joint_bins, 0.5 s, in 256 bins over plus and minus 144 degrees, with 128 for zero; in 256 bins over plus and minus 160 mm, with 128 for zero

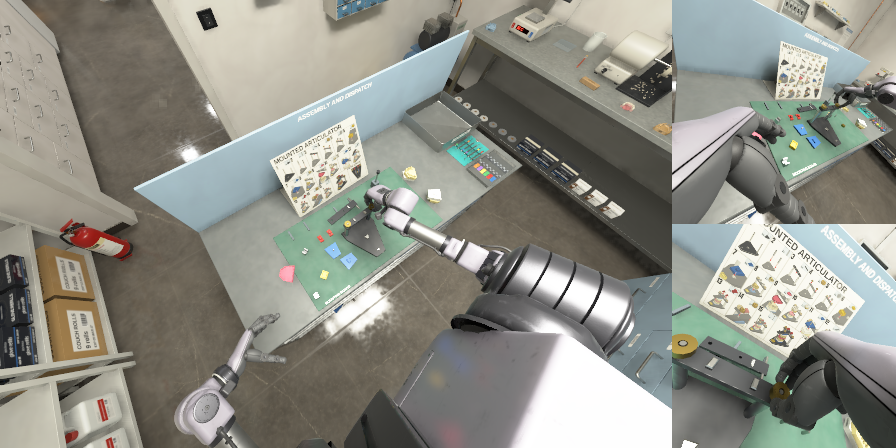R joints -19 32 99 10 -43 33, 387 -472 147, 3 0 -100, 95 -31 3, 19, tips 15 30 124, 22 64 124, 5 64 124, -12 43 56, -28 41 51. L joints -14 6 120 60 -90 8, 297 93 244, -50 -67 -55, -86 47 21, 96, tips 15 12 123, 26 -105 124, 5 -106 125, -16 -106 122, -40 -102 103. Torso joints 752. Base. Head -48 66. Camera 200 -44 962, 27 -30 -91, -74 -67 0

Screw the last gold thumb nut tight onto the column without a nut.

141 114 118 102 98 170 11 128 128 128 128 128 128 128 128 128 128 128 128 128 128 128 128 128 128 128 128 128 255 128 128 128 128 128 128 128 128 128 128 128 128 128 128 128 128 128 128 128 128 128
